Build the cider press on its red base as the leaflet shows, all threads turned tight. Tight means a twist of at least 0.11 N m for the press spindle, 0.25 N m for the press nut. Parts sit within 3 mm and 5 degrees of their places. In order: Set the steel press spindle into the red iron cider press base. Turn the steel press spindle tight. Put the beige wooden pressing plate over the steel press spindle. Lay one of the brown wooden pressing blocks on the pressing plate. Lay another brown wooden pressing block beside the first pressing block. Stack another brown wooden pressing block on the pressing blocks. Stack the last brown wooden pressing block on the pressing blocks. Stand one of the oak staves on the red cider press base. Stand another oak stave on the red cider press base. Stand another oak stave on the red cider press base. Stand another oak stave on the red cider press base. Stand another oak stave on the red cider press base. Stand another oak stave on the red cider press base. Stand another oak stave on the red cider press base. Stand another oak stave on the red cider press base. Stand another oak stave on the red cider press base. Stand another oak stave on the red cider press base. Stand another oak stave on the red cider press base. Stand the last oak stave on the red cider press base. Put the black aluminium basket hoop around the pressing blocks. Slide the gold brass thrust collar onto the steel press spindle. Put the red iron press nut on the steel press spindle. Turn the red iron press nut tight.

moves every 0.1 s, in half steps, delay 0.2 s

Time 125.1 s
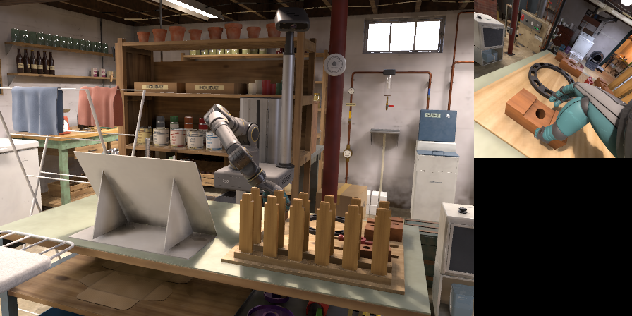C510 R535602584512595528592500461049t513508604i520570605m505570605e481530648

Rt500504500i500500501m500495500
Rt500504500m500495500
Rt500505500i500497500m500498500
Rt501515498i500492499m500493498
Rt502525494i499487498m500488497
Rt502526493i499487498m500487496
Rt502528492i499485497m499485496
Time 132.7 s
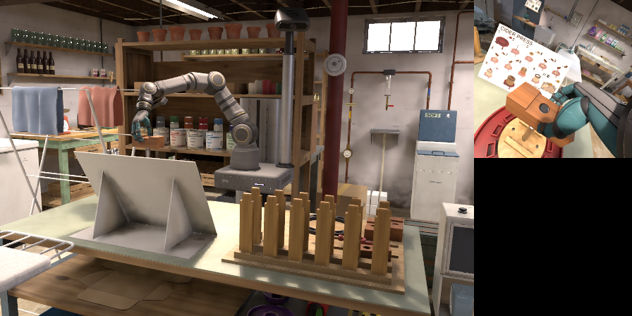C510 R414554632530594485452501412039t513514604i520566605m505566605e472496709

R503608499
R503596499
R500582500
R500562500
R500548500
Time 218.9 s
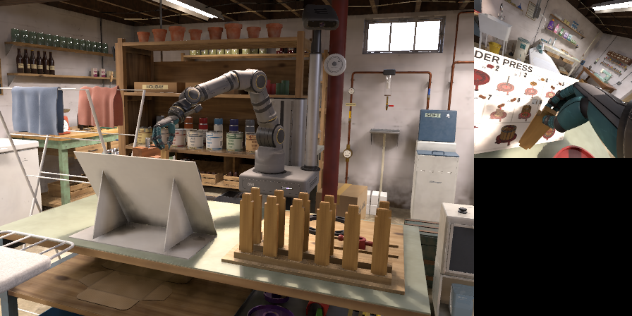C510 R433546587505594466414487451007t512529604i520549605m505550605e514493664

R359484602502532501500
R364496606500530500500
R376508606500526500500
R392516605500522500500
R413518594500516500500
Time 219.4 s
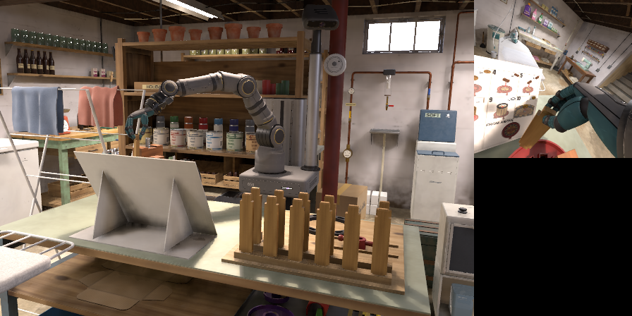C510 R406543607498594466406487469007t512529604i520549605m505550605e503500664

R432520582500510500500
R452516563
R466514547
R481508529
R490504516500502500500
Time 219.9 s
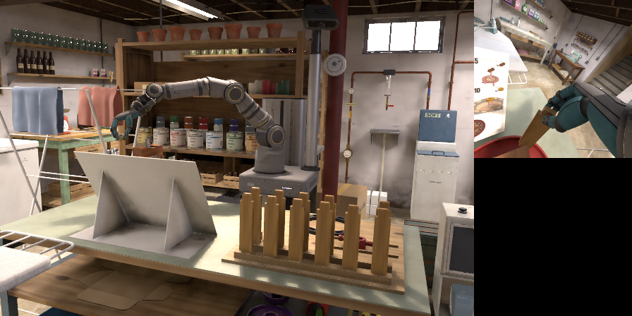C510 R393546622496594466404488476007t512529604i520549605m505550605e494505667

hold
hold
hold
hold
hold
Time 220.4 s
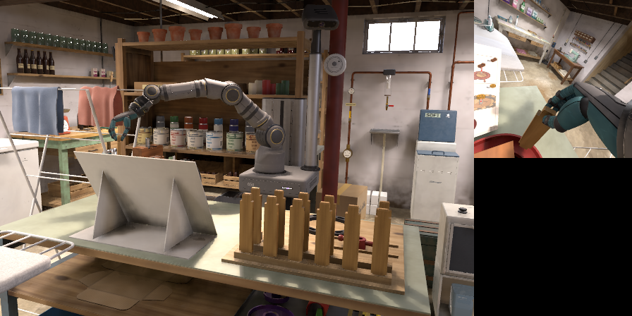C510 R391547624496594466403488477007t512529604i520549605m505550605e494505668

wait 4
R508500501500502500500
R516500502503504499500
R524502504503506497500t502513496
R526502503503506497500
R522502504501506496500
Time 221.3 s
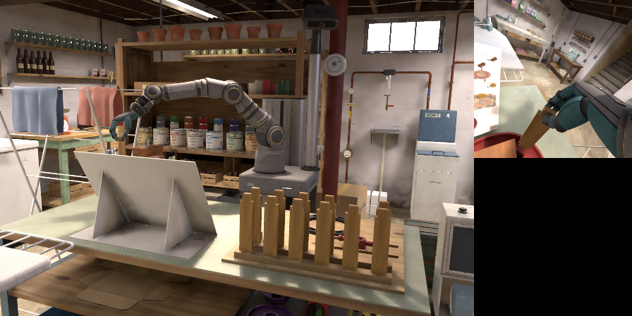C510 R393547624496594467403488478007t512529604i520549605m505550605e495503668

R516502504
R510502502
hold
R503506499
R500508500
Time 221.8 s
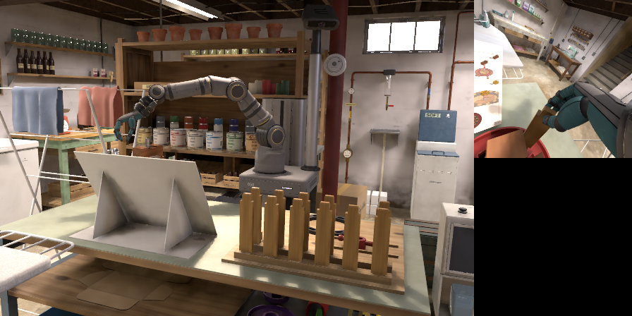C510 R396548625496595468402490481007t512529604i520549605m505550605e498501668

R500512500
R500514500
R500512500
hold
hold
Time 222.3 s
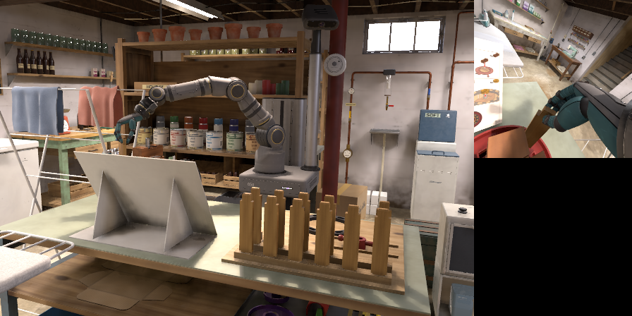C510 R396549625496595468402490481007t512529604i520549605m505550605e498501668

hold
R499500497
R499496497
R498490499501500498500
R500484500
R500484500501498498500
R500486500501498498500
